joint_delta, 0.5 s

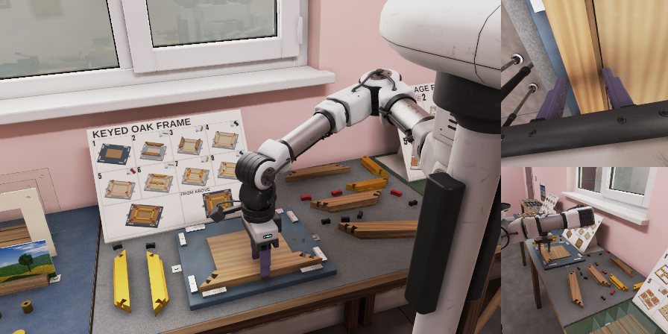R joints 14 99 -101 129 -90 76 23, 484 278 47, 0 0 -100, 100 1 0, 50. Torso joints 626. Base. Camera -177 466 613, 87 -23 -44, -28 -96 -5

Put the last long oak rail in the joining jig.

R691527533580524504435500 B500500500
